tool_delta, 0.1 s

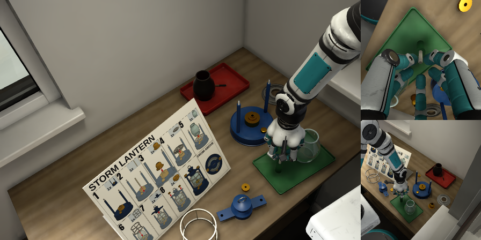R 209 943 586, 0 100 0, -33 0 94, 26, tips 0 -21 147, 20 -7 147, 12 17 147, -12 17 147, -20 -7 147. Base. Camera 1065, -9 78 61, 99 12 0

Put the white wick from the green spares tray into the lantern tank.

R500500503500500500501t500500500i500500500m500500500r500500500l500501500 B500500500
